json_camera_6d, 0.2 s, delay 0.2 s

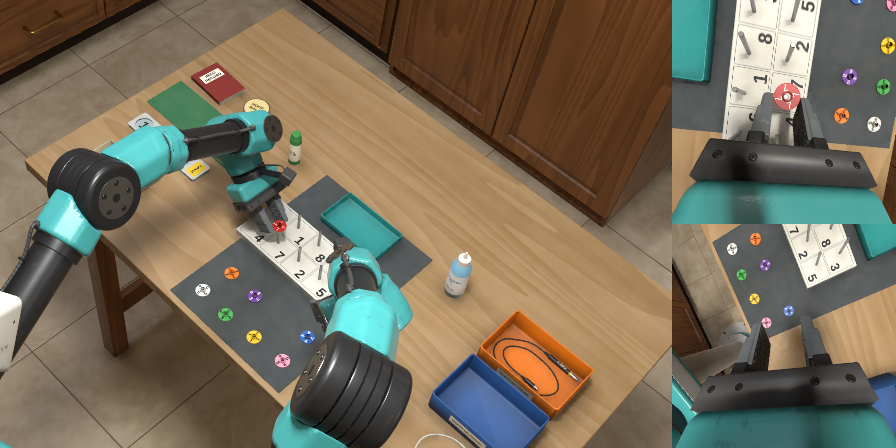R -9 137 1614, -39 4 92, 85 -36 38, 40. L -125 -6 1859, 39 84 37, -70 53 -48, 27. Camera 1549, 10 -60 -79
{"right": {"position": [-0.009, 0.137, 1.614], "rotation": [-0.345, -0.932, -0.111, 0.852, -0.360, 0.380], "gripper": 0.040}, "left": {"position": [-0.125, -0.006, 1.859], "rotation": [0.603, 0.072, -0.795, -0.698, 0.530, -0.481], "gripper": 0.027}}

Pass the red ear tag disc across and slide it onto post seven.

{"right": {"position": [-0.009, 0.137, 1.614], "rotation": [-0.345, -0.932, -0.111, 0.852, -0.361, 0.380], "gripper": 0.040}, "left": {"position": [-0.125, 0.000, 1.866], "rotation": [0.601, 0.072, -0.796, -0.699, 0.529, -0.480], "gripper": 0.026}}
